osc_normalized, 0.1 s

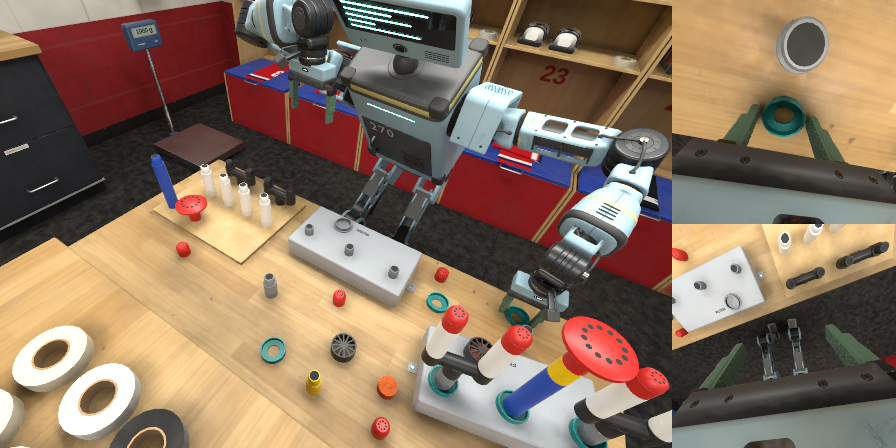R 419 -107 339, 0 0 -100, 0 -100 0, 110. L 374 564 15, 0 1 -100, 13 -99 -1, 66. Base. Camera 1017 425 705, -59 -41 -70, -62 78 7

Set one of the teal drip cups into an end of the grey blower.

[0.000, 0.000, 0.000, 0.000, 0.000, 0.000, -1.00, 0.000, 0.000, 0.000, 0.000, 0.000, 0.000, 0.11, 0.000, 0.000, 0.000]
